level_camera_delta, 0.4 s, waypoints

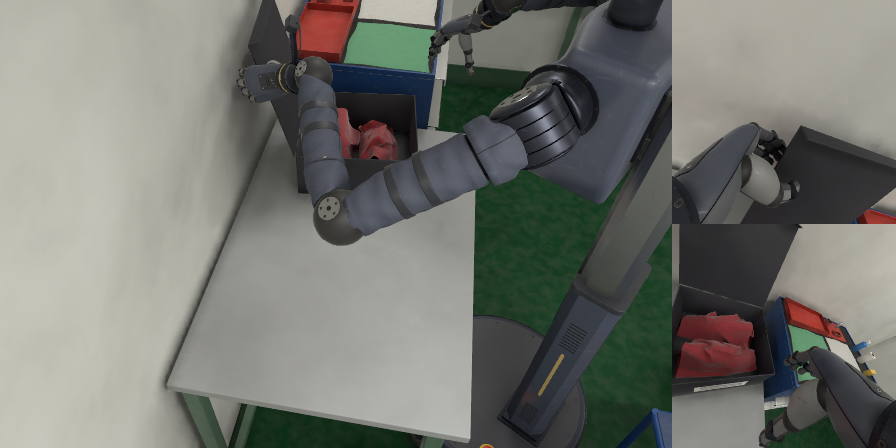R 287 753 1237, 0 100 0, -75 0 66, 96, tips 15 -9 124, 21 103 125, 4 103 125, -13 103 122, -28 102 104. L -166 691 1096, -9 46 88, 98 -14 17, 38, tips 15 -21 125, 21 -74 126, 4 -72 126, -13 -73 122, -27 -75 109. Base. Camera 1055, 0 74 68, 100 0 0

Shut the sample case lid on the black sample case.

R500500500t500500500i500501500m500500499r500500500l500500500 L500500499500500500489t500495499i500506499m500503499r500503500l500503500 B500500500
